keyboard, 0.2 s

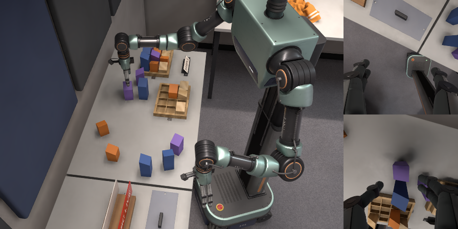R -239 1212 1268, 1 100 0, -14 0 99, 74, tips 0 -46 145, 12 45 147, -12 45 147. L 110 1144 591, 0 100 0, -26 0 97, 126, tips 0 75 145, 12 -74 147, -12 -74 147. Base. Camera 1365, 0 77 64, 100 0 0

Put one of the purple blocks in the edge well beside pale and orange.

R> a5 e1
